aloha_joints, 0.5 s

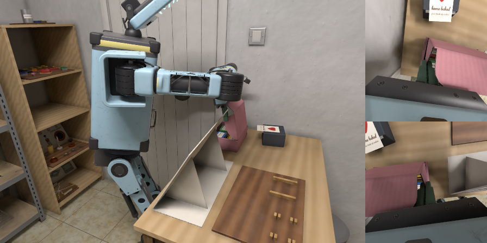R joints 95 15 -96 98 74 -89 114, 441 -34 976, 17 -11 -98, -50 -86 1, 2. L joints 58 10 -30 84 33 -109 -3, 553 131 975, 17 -12 -98, -60 -80 -1, 2. Torso joints 506. Base. Camera 67 -1059 1418, 14 91 -39, 99 -16 -3
[1.016, 0.167, -0.520, 1.458, 0.578, -1.899, -0.060, 0.02, 1.664, 0.268, -1.668, 1.718, 1.285, -1.555, 1.998, 0.02, 0.506, 0.000, 0.000, 0.000]

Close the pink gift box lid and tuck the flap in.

[0.703, 0.271, -0.417, 1.814, 0.535, -1.634, 0.018, 0.00, 1.653, 0.099, -1.837, 1.794, 1.035, -1.681, 2.416, 0.00, 0.505, 0.000, 0.000, 0.000]
